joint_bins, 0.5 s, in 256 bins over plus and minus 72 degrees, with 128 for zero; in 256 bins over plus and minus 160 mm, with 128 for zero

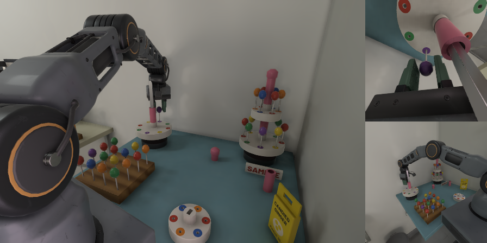R joints -24 59 51 2 67 -28, 628 263 139, 4 5 -100, -78 62 0, 31. Torso joints 514. Base. Camera 20 -264 385, 78 52 -36, 55 -84 -1

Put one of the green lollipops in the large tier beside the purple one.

125 120 123 128 141 132 84 128 128 128 128
